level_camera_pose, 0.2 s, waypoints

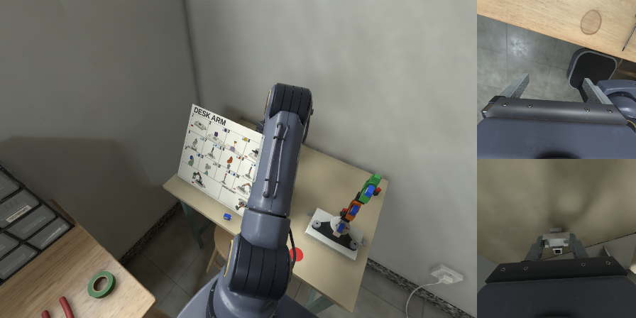R 107 667 653, -17 98 -12, 59 0 -81, 51. L -444 480 -348, 0 100 0, 41 0 91, 110. Base. Camera 714, 0 74 67, 100 0 0
R527667413483598488559500419051 L389620163500600500541500591110 B500500500

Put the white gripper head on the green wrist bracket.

R534657411483598487561500420041
